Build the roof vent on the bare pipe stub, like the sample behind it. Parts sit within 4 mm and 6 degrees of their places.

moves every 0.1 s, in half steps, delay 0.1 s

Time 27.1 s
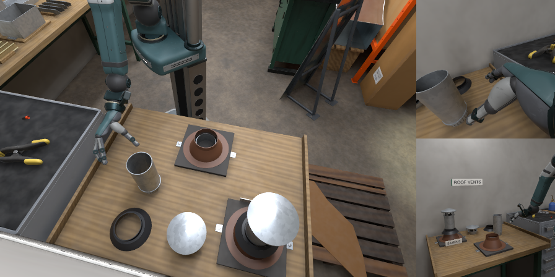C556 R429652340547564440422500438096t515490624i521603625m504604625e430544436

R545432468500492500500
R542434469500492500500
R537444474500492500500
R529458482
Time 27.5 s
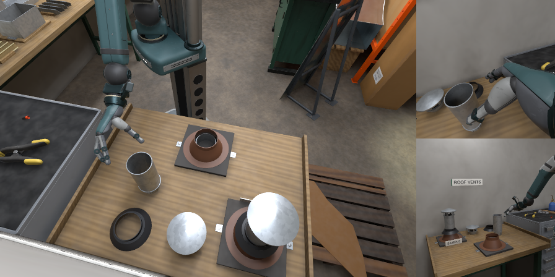C556 R439636333551564443426500433096t515490624i521603625m504604625e434539442

R521472489498496500500
R510484494
hold
hold
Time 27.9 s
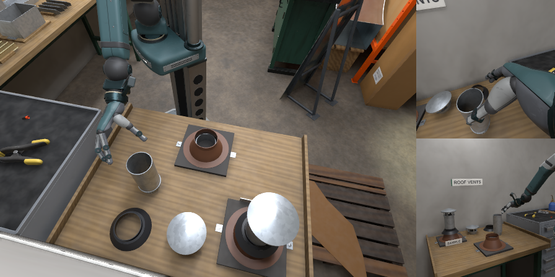C556 R443631331553564444427500431096t515490624i521603625m504604625e435538444

hold
R508512494500498500500
R516524483
R527536474500496500500
R532544471500494500500
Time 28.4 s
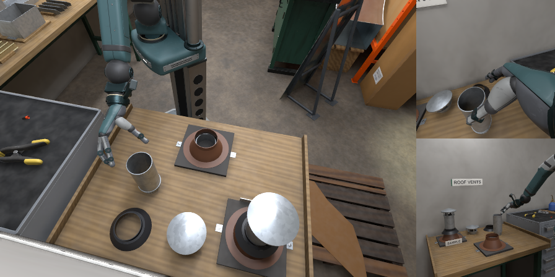C556 R444632330553564445428500431096t515490624i521603625m504604625e436539441

R529542472500494500500
R524534477500496500500
R518526484
R513518489500498500500
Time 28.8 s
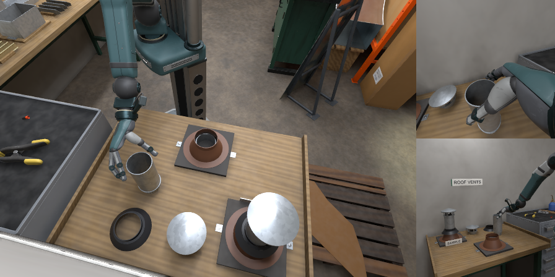C556 R451642323555564447431500428096t515490624i521603625m504604625e438546433

R508510494
hold
hold
hold
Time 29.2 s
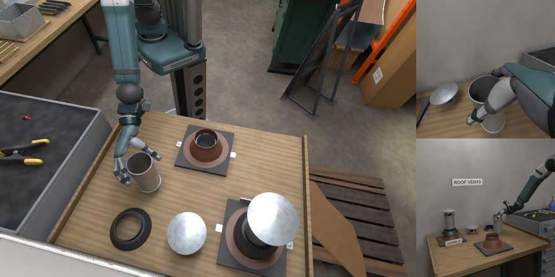C556 R453645321556564448432500427096t515490624i521604625m504604625e439548431

hold
Rt500514501i500489501m500488500
hold
Rt500512500i500489500m500489500
Rt500508500i500492499
Rt500504500i500498500m500495500
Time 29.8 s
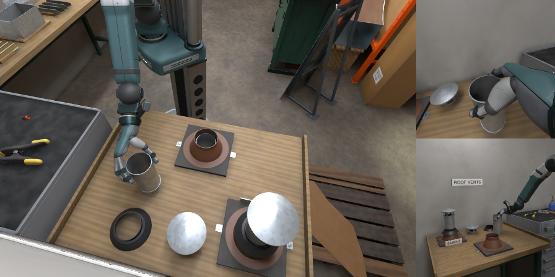C556 R453645321556564448432500427076t515502625i521593626m504593625e439548431

Rt500499500i500497500m500495500
Rt500506500i500497500m500498500
Rt501520499i500488500m500495500
Rt502533496i500482499m500492499
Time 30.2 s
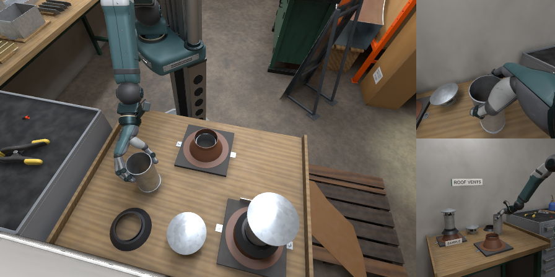C556 R453645321556564448432500427068t515506625i521587626m504590626e439548431

Rt502533495i499481498m500489498
R500490500t501527497i499484499m500490499
R500474500t501522498i499488500m500492499
R507452506500498500500t501517499i500491500m500495500
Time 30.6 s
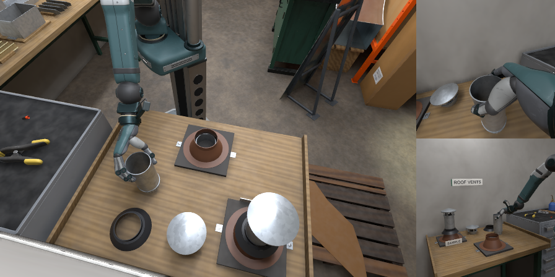C556 R453643321556564448432500427064t515509625i521585625m504590625e439548431

R517432516t501513499i500493500m500496499
R531420526500494500500t501511500i500494500
R546420538500492500500i500494500
R557426545500490500500t501510500
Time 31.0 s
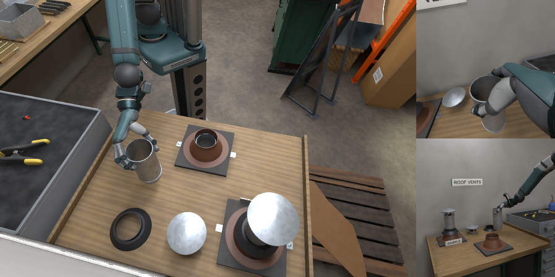C556 R457631324557564449434500425065t515508624i521586625m504590625e439541440

R564430550500488500500t501512500
R569438554500486500500t501513499i500493500
R575448557500484500500
R581458558500482500500
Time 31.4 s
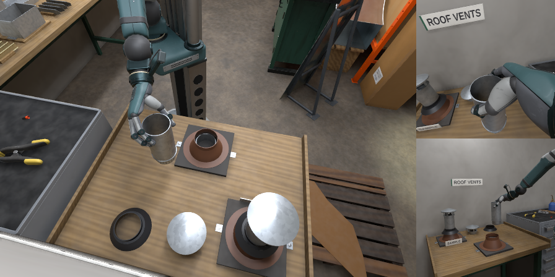C556 R470616335562564454440500420065t515508624i521586625m504590625e442532454

R584470561502482500500i500494500
R586486562502482500500t501511500i500495500
R586504562500480500500t501509500i500496500m500496500
R579526556500482500500t501508500
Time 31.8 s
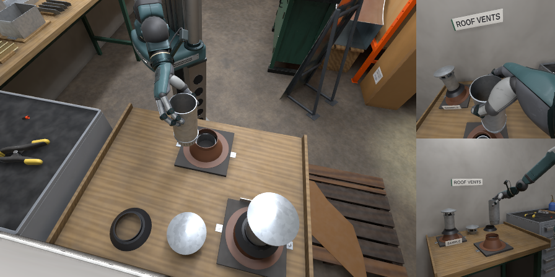C556 R487609349567564463451500413065t515508624i521586625m504590625e444528465

R567546547500484500500i500496500m500497500
R545552533500490500500
R524546518
R511530507500498498500
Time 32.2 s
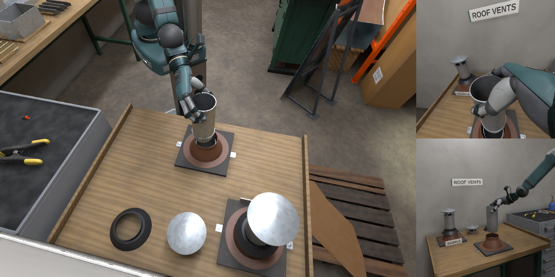C556 R501619359571564471462500408066t515508624i521586625m504590625e447529464

hold
hold
hold
hold
R500514502
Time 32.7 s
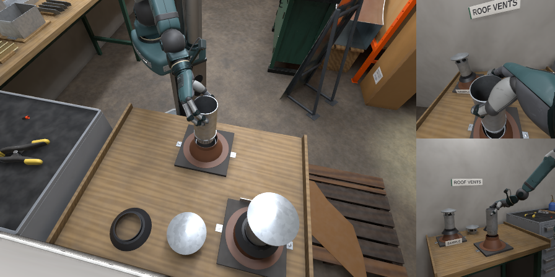C556 R502621360571564471462500407066t515508624i521586625m504590625e448530462

R501530502
R504534501498498500500
R501530502
R500518502
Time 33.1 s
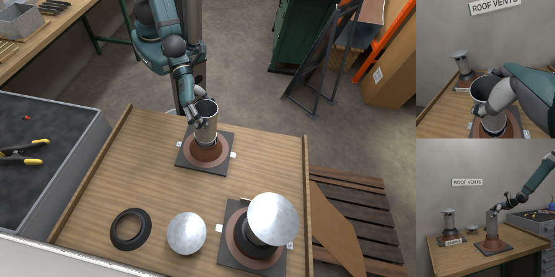C556 R503626360571564471462500407066t515508624i521586625m504590625e450531458

hold
R500500500
hold
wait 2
R498502501
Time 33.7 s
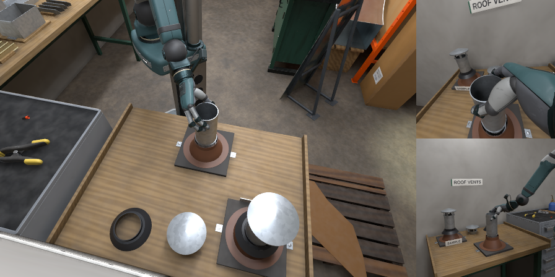C556 R503629360571564471463499407066t515508624i521586625m504590625e451532456

R498506501
R500510500
R500510500
R500512500
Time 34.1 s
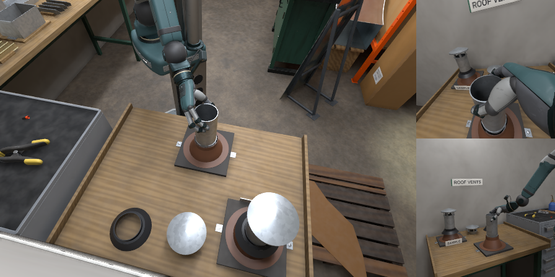C556 R503631360571564471463499407066t515508624i521586625m504590625e451533455

R498518501
R498522500
R500524500
R500522500
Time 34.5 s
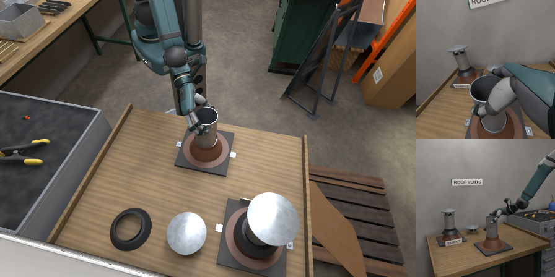C556 R503635360571564471463499407066t515508624i521586625m504590625e452534453

R500512502
hold
R498500501
R498500500
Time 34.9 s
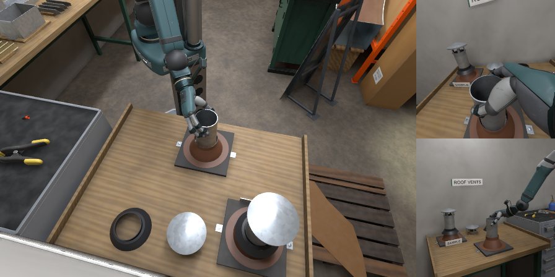C556 R503638360571564471463499407066t515508624i521586625m504590625e453536451

Rt501506500i500497500
R500500500t500502500i500499500m500499500
Rt500499500i500501500m500501500
Rt500497500i500503500m500504500
Rt500495500i500505500m500505500
Rt500486500i500515500m500513500
Ri500512500m500508500
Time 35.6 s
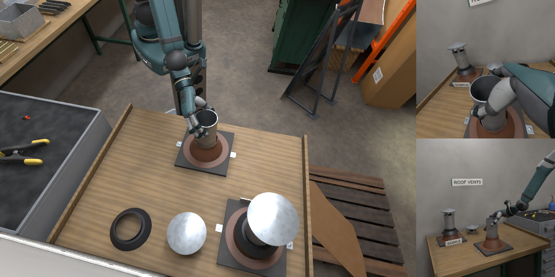C556 R503638360571564471463499407075t515503624i521591625m504595625e453536451

Rm500504500
R498498501t500498500
R489490504500502500500
R476478507500504500500
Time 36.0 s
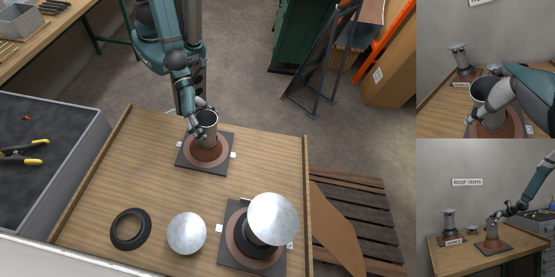C556 R503637360571564471463499407095t515492624i521601625m504601625e453536451

R458464511500506500500
R442454511500510500500
R426456499498514500500
R415466484498518500500
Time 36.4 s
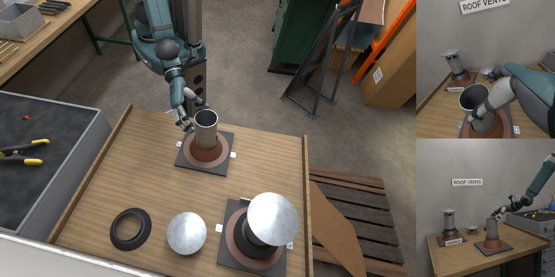C556 R492629362569563466457499410094t515492624i521601625m504601625e448531458

R412482465498518500500
R415496451498518501500
R422510440498518501500
R426522431498516501500
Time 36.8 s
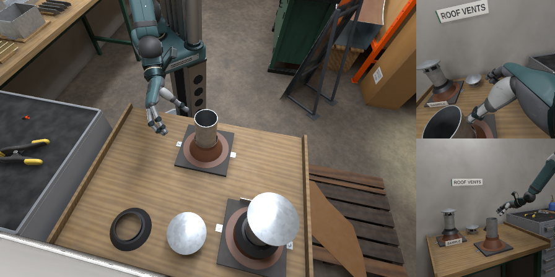C556 R474626353564563456445497417094t515492624i521601625m504601625e443530460

R433532426496514501500
R438538425496514501500
R442540424496512501500
R446542423496510501500
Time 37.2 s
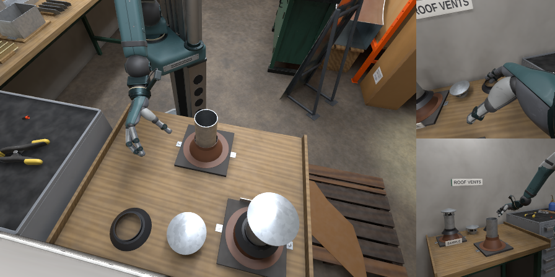C556 R462632339559562449437495422094t515492624i521601625m504601625e441536446

R446544423496510501500
R446546423496510501500
R448546424496508501500
R451546422496508501500
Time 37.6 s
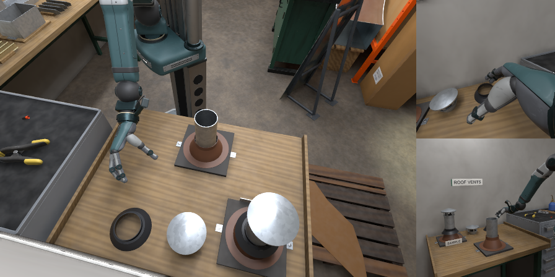C556 R449643320554561442431493428094t515492624i521601625m504601625e438547432

R453548423498508501500
R453548423498506501500
R457544430496506501500
R461538439496506501500
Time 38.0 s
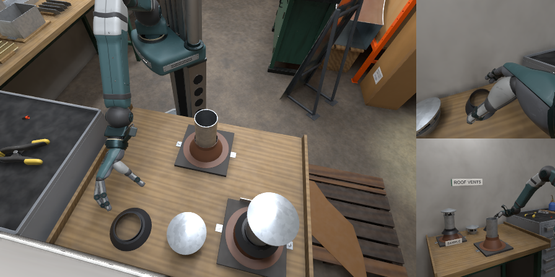C556 R440653302551561439428491431094t515492624i521601625m504601625e434562419

R470528454
R479520468
R487510485500502500500
hold
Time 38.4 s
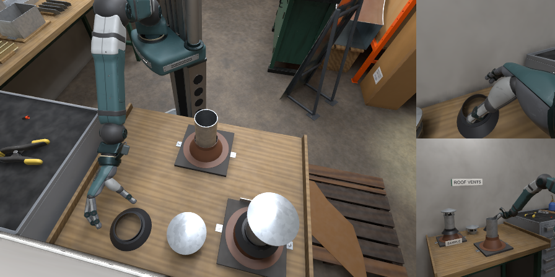C556 R434659293549560437426490433094t515492624i521601625m504601625e432574413

hold
hold
R503508495t500498499i500502500m501502500
R511520490500498500500
R516534483
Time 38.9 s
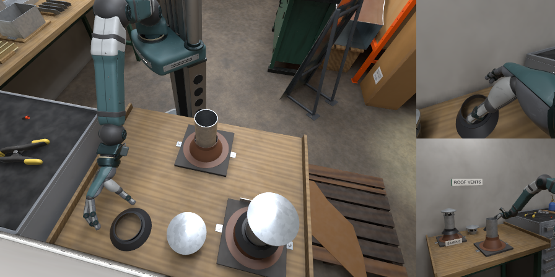C556 R434660293549560437426490433095t515492624i521602625m504602625e432575412

R519540480500498500500m500501500
R517536481500498500500
R514530485500498500500
R513524489
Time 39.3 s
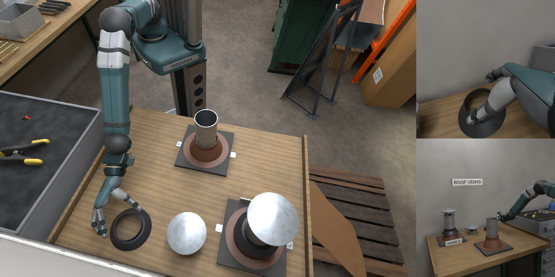C556 R438667289550560438427490432096t515491623i521603625m504603625e433583409

R508518492498498500500
R503510497
R500502500
hold
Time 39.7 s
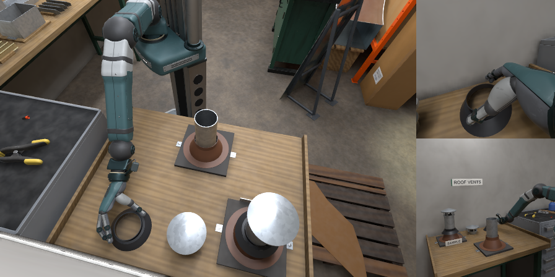C556 R440672287551560438428490431096t515491623i521603625m504603625e434588407

hold
Rt500508501i500496500m500494500
Ri500489500m500489500
Rt500507501i500493500
Rt500505500i500496500m500495500
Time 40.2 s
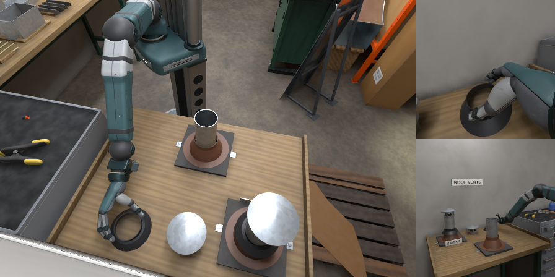C556 R440671287551560438428490431083t515497624i521595626m504596625e434588407

Rt500506501i500498501
Rt501517501i500490501m500495500
R500498500t501526500i499484501m500491500
R500484500i499486500m500489500
R501466502t500520499i500491499m500485499
